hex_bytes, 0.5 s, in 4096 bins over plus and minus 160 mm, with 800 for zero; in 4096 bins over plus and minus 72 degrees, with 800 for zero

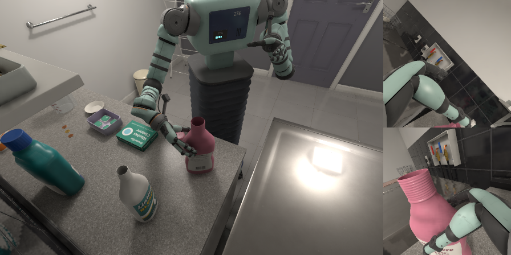R -24 469 394, 86 50 5, 6 0 -100, 81, tips 13 -11 103, 18 89 104, 3 89 106. L 203 243 560, -84 -11 -54, -54 -2 84, 81, tips 13 10 103, 18 -89 104, 3 -89 105. Camera 644, -4 72 70, 100 6 0

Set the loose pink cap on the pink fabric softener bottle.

7BC73E4AF82F7697A50008008008008008008008008008003D5688B746D766084C000800800800800800800800800800
